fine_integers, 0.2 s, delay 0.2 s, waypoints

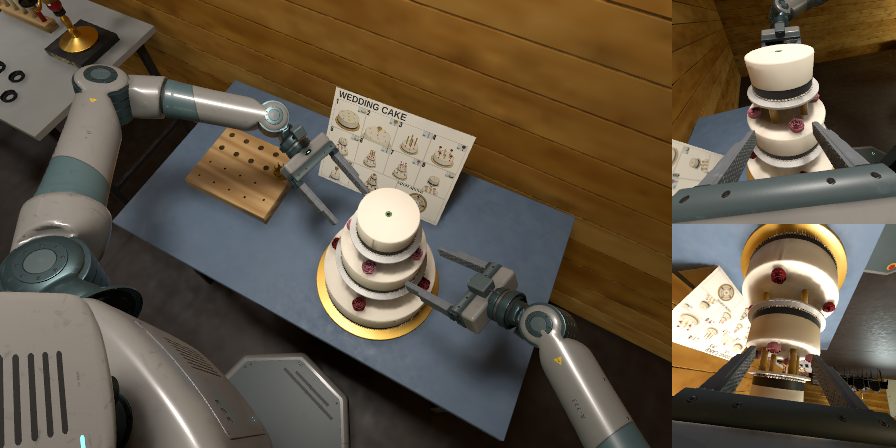R 554 -98 313, 2 83 -55, -100 2 0, 99. L 560 138 305, 2 -88 -48, -100 -4 4, 100. Base. Camera 231 -172 1116, 30 33 -90, 69 -72 -3
55420,-9800,31309,-16053,16437,8613,9885,55976,13838,30546,16131,-15168,9173,9956,0,0,0

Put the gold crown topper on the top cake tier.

55418,-16945,30806,-18248,18484,6329,10000,56953,19560,27417,19608,-12919,8189,9956,-1,81,1
